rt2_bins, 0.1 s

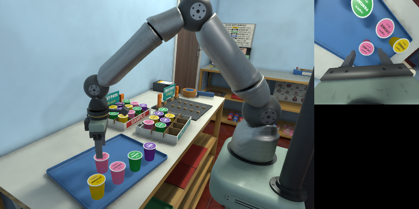R 502 273 860, 0 0 -100, -59 81 0, 69. Base. Camera 49 720 1262, 44 -83 -35, -87 -48 4

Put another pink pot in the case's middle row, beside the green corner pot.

0 127 128 121 128 128 128 95 128 128 128
